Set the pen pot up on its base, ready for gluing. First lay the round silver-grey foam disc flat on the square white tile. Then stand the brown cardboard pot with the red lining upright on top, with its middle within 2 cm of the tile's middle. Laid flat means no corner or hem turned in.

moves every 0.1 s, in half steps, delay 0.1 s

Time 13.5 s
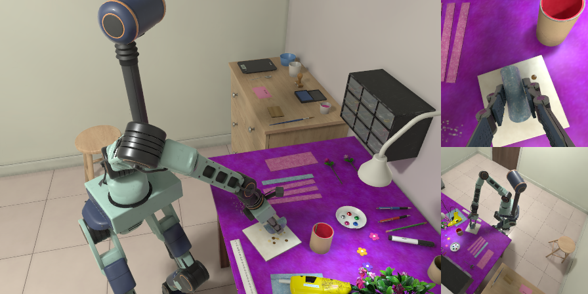C538 R537743451542588520544500410032e451620408

hold
hold
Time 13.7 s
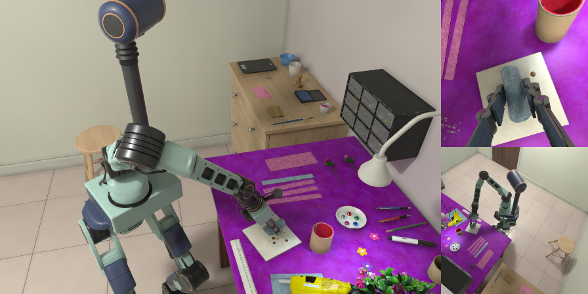C538 R537743450542589520544500410032e450620408

R500504500
R498510500
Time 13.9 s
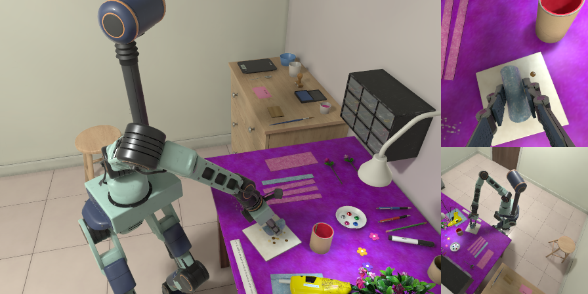C538 R537743450542589520544500410032e451620407

R496518497
R494522497
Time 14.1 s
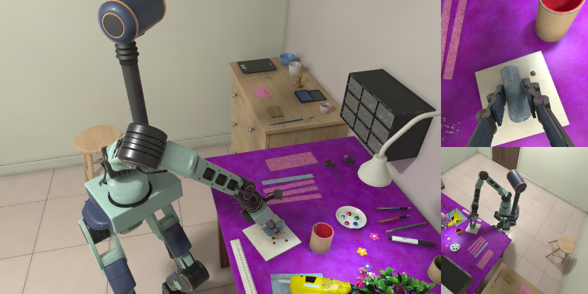C538 R536745450542589520544500410032e451621408

R494522497
R496512499
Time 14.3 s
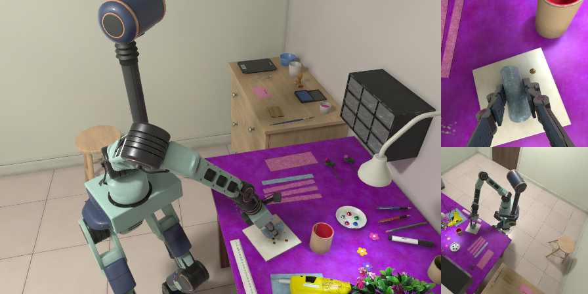C538 R536747450542589520544500410032e453621409

hold
R500500500
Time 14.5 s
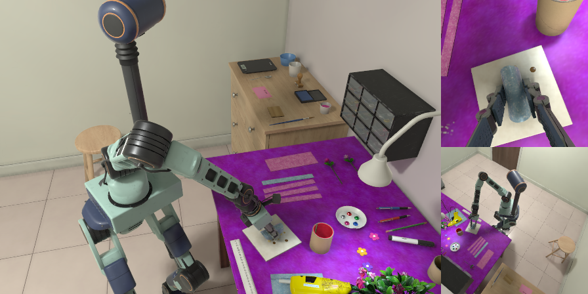C538 R535748450542589520544500410032e454621409

hold
R500500500500500500540
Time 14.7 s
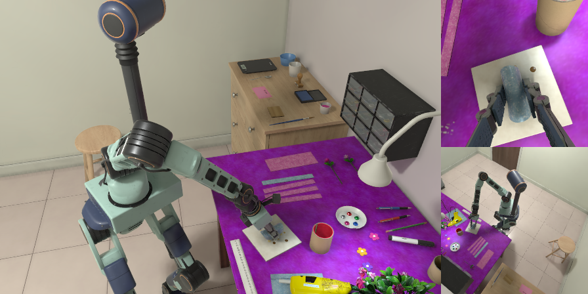C538 R535748450542589520544500410032e454621410

R500500500500500500540
R500500500500500500540
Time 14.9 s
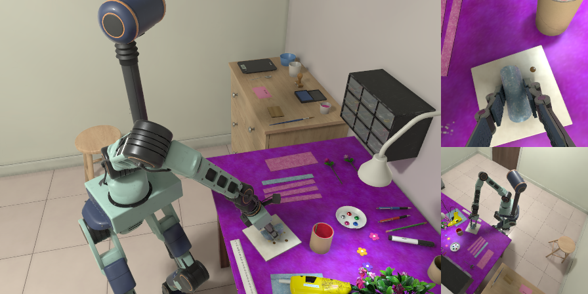C538 R535748450542589520544500410040e454621410

R500500500500500500540
R500500500500500500540
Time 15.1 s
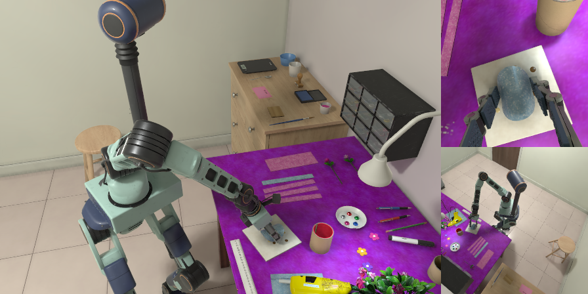C538 R535748450542589520544500410065e454621410

R500500500500500500528
hold
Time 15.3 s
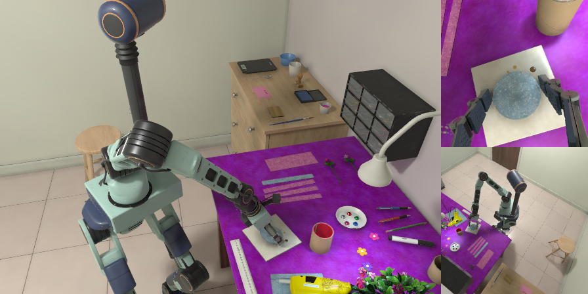C538 R535748450542589520544500410093e454621410

hold
hold
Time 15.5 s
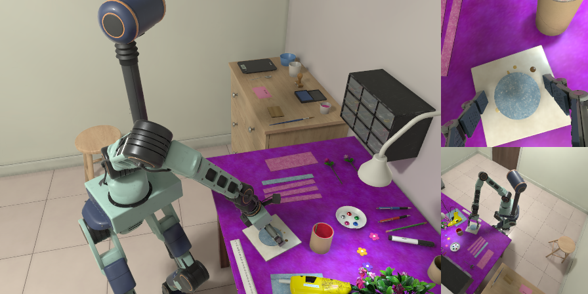C538 R535748450542589520544500410100e454621410

hold
R504486499
R511472495
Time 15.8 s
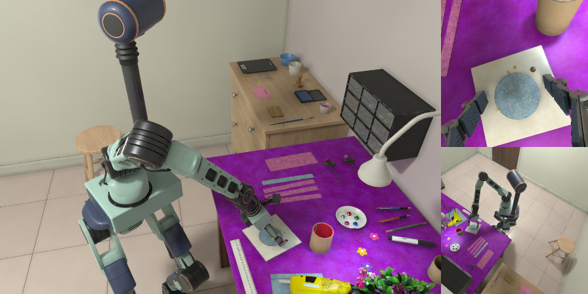C538 R535748450542589520544500410100e454621410

R521456493500504500500
R534444490500508500500e474506480
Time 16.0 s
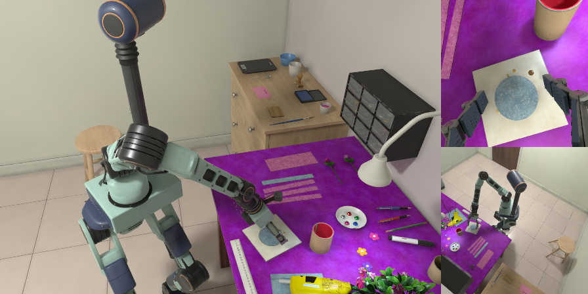C538 R537744449542589520544500410100e452621408

R550440484500514498500e484512482
R566442476503518496500e501508494
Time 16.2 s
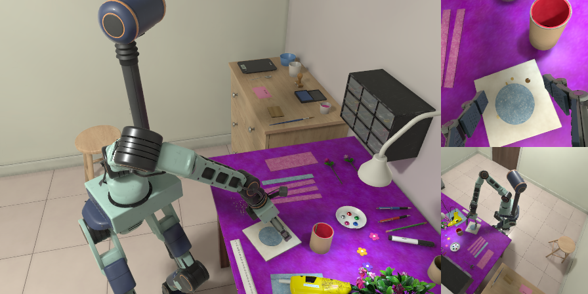C538 R541738448542589518540500408100e449621406

R578452474503520496500e521504509
R582464472501522496500e534506515
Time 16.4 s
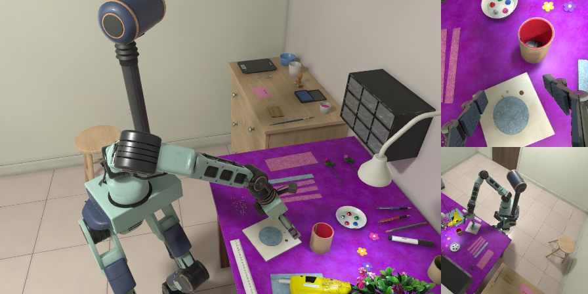C538 R549731445545588516533500406100e449622405

R578480474500520498500e539512513
R572488477501516496500
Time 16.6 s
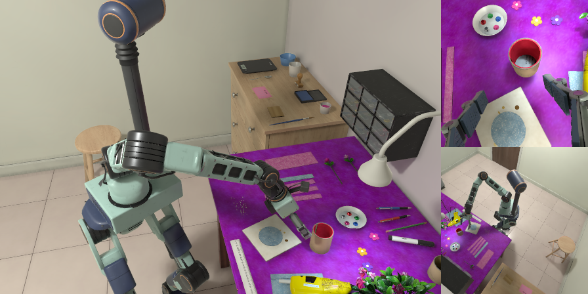C538 R558728442547588512526500403100e452623406

R553494483501510496500
R536498487500506498500
